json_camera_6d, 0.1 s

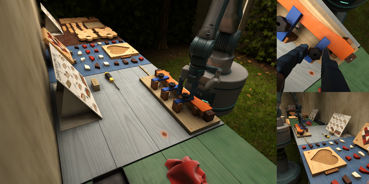R 246 25 830, -4 82 57, 80 37 -48, 45. Base. Camera 597, 3 -82 -58
{"arm": {"position": [0.246, 0.025, 0.830], "rotation": [0.603, -0.440, 0.665, 0.797, 0.370, -0.478], "gripper": 0.045}, "base": [0.000, 0.000, 0.000]}

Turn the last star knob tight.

{"arm": {"position": [0.251, 0.019, 0.839], "rotation": [0.090, -0.571, 0.816, 0.995, 0.080, -0.054], "gripper": 0.045}, "base": [0.000, 0.000, 0.000]}
